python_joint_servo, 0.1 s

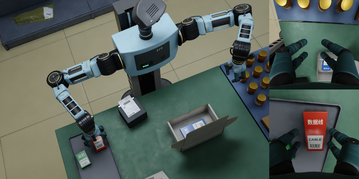R joints 121 110 -119 124 -98 95 104, 317 -444 821, 0 0 -100, -5 100 0, 69, tips 19 -43 131, 19 43 131, -19 42 131, -19 -44 132. L joints 119 78 -96 118 -74 107 42, 379 324 979, 0 0 -100, 100 0 0, 32, tips 18 24 131, 19 -24 131, -19 -24 131, -19 25 131. Torso joints 576. Base. Camera 1022 -327 2368, -50 11 -86, 39 91 -12
right.servo_j([2.106, 1.919, -2.083, 2.166, -1.718, 1.664, 1.809])
right.gripper.move(0.069)
right.move_thumb(0.019, -0.043, 0.131)
right.move_index(0.019, 0.043, 0.131)
right.move_middle(-0.019, 0.042, 0.131)
right.move_ring(-0.019, -0.044, 0.132)
left.servo_j([2.082, 1.360, -1.673, 2.063, -1.286, 1.865, 0.740])
left.gripper.move(0.032)
left.move_thumb(0.018, 0.024, 0.131)
left.move_index(0.019, -0.024, 0.131)
left.move_middle(-0.019, -0.024, 0.131)
left.move_ring(-0.019, 0.025, 0.131)
torso.move(0.576)
base.move(0.000, 0.000, 0.000)

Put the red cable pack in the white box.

right.servo_j([2.081, 1.923, -2.109, 2.153, -1.743, 1.615, 1.795])
right.gripper.move(0.065)
right.move_thumb(0.019, -0.040, 0.131)
right.move_index(0.019, 0.038, 0.131)
right.move_middle(-0.019, 0.036, 0.131)
right.move_ring(-0.019, -0.040, 0.132)
left.move_middle(-0.019, -0.025, 0.131)
